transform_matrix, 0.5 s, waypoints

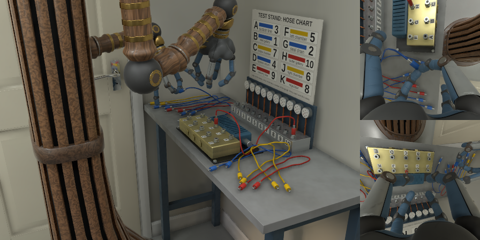R 440 19 1084, -3 27 -96, 66 73 18, 52, tips 0 -36 179, 36 0 179, 0 36 179, -35 0 179. L 384 224 980, 24 -41 -88, -73 -68 12, 0, tips 0 8 163, 115 0 177, -1 -9 163, -116 0 177. Camera -202 -1204 1485, 35 86 -38, 92 -39 -3
right matrix: -0.753 0.657 -0.028 0.440 0.628 0.731 0.268 0.019 0.197 0.184 -0.963 1.084; gripper: 0.052; thumb: 0.000 -0.036 0.179; index: 0.036 0.000 0.179; middle: 0.000 0.036 0.179; ring: -0.035 0.000 0.179
left matrix: 0.646 -0.726 0.235 0.384 -0.610 -0.676 -0.413 0.224 0.459 0.124 -0.880 0.980; gripper: 0.000; thumb: 0.000 0.008 0.163; index: 0.115 0.000 0.177; middle: -0.001 -0.009 0.163; ring: -0.116 0.000 0.177

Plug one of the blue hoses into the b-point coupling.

right matrix: -0.778 0.617 -0.119 0.435 0.450 0.679 0.580 0.032 0.439 0.397 -0.806 1.144; ring: -0.036 0.000 0.179
left matrix: 0.382 -0.897 0.222 0.391 -0.687 -0.436 -0.582 0.216 0.619 0.069 -0.782 1.010; thumb: 0.000 -0.010 0.145; middle: 0.000 0.019 0.135
